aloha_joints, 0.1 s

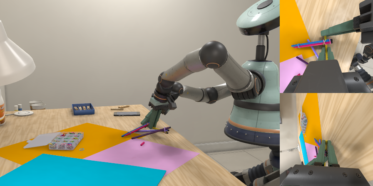R joints 64 -16 -69 70 -137 55 104, 460 297 28, 35 71 -61, -24 -57 -79, 8. L joints -12 119 2 125 103 -44 16, 407 324 33, 35 -15 -92, -38 -92 0, 7. Torso joints 132. Camera -229 1531 417, 49 -85 -17, -87 -50 0
[-0.203, 2.082, 0.036, 2.177, 1.792, -0.762, 0.272, 0.09, 1.119, -0.285, -1.209, 1.224, -2.386, 0.953, 1.808, 0.09, 0.132]

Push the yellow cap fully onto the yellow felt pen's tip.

[-0.205, 2.083, 0.037, 2.176, 1.789, -0.759, 0.274, 0.00, 1.119, -0.285, -1.208, 1.225, -2.382, 0.952, 1.806, 0.00, 0.132]
